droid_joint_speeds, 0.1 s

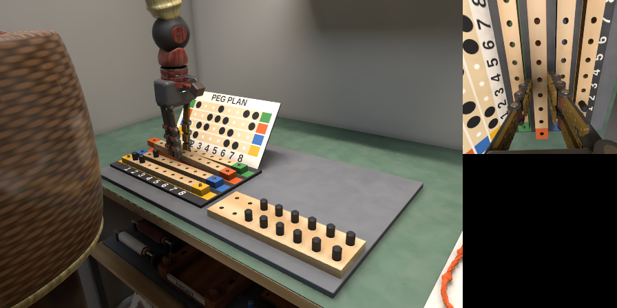R joints 12 21 68 80 17 12 -103, 457 -72 59, 1 6 -100, -96 26 0, 25. Torso joints 450. Camera -222 -579 386, 81 43 -39, 45 -89 -6

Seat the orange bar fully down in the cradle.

[-0.14, 0.23, -0.30, 0.19, -0.93, -0.12, 1.03, 1.00, 0.000]
